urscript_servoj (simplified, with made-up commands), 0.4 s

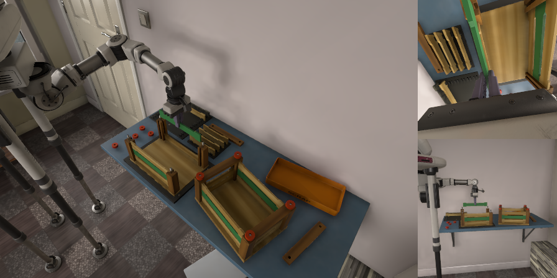R joints -27 105 89 96 75 89 -8, 727 -198 187, 0 0 -100, -87 -49 0, 7. Torso joints 621. Base. Camera 581 -984 873, 24 67 -70, 94 -33 1
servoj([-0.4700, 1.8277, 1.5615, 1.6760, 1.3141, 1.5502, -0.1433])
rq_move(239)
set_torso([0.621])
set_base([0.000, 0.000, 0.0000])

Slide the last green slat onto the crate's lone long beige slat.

servoj([-0.4694, 1.8045, 1.5866, 1.6880, 1.3396, 1.5233, -0.1499])
rq_move(255)
set_base([0.000, 0.000, -0.0001])
